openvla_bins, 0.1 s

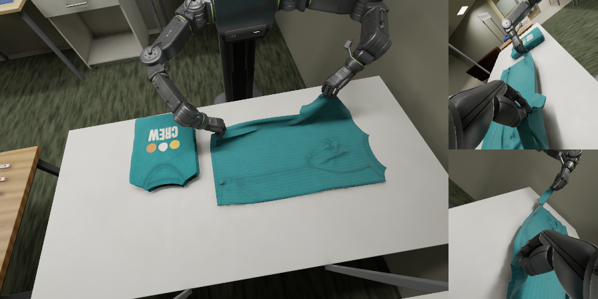R -28 -78 875, 7 41 91, 99 -17 0, 0, tips 15 42 101, 18 51 107, 5 47 105, -10 41 103, -23 42 91. L 405 -227 805, 7 42 91, 86 -48 16, 0, tips 10 -43 100, 18 -46 105, 1 -47 105, -11 -41 103, -23 -42 92. Base. Camera 815, -8 -44 -89

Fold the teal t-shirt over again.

128 132 124 128 128 128 0 128 128 128 128 128 128 128 128 128 128 128 128 128 128 128 130 137 120 129 130 131 0 128 128 128 128 128 128 128 128 128 128 128 128 128 128 128 128 128 128
